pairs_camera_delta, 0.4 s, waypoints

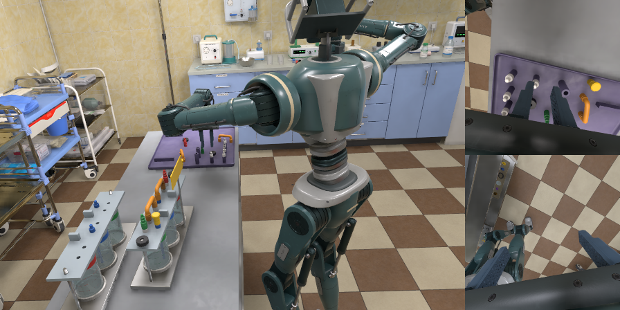R 429 -364 1500, 5 89 46, 78 -33 54, 110. L -107 -47 1460, 6 89 45, -100 5 3, 28. Base. Camera 731, -5 -89 -46

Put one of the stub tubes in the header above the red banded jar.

R: position x=+0 y=+1 z=+0 | L: position x=+11 y=+8 z=+27 rotation rx=+0.4 ry=-0.1 rz=-0.1 | base forward=+0 left=+0 turn_left=+0.0
